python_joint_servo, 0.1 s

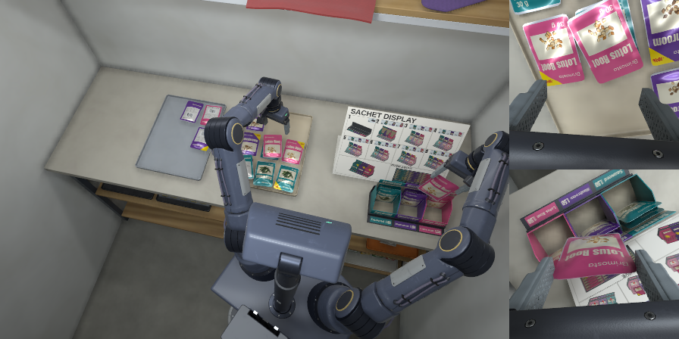R joints 2 39 9 50 -14 100 4, 557 -240 277, -13 18 -97, 0 98 18, 80. L joints 23 31 8 78 -18 68 -10, 513 381 145, 2 -12 -99, -2 99 -12, 92. Torso joints 534. Base. Camera -139 -43 1305, 34 30 -89, 57 -82 -5
right.servo_j([0.040, 0.674, 0.152, 0.873, -0.250, 1.737, 0.068])
right.gripper.move(0.080)
left.servo_j([0.407, 0.533, 0.134, 1.354, -0.306, 1.180, -0.174])
left.gripper.move(0.092)
torso.move(0.534)
base.move(0.000, 0.000, 0.000)

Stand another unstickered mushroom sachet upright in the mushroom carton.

right.servo_j([0.049, 0.672, 0.149, 0.906, -0.356, 1.661, -0.129])
right.gripper.move(0.077)
left.servo_j([0.444, 0.621, 0.059, 1.226, -0.320, 1.185, -0.093])
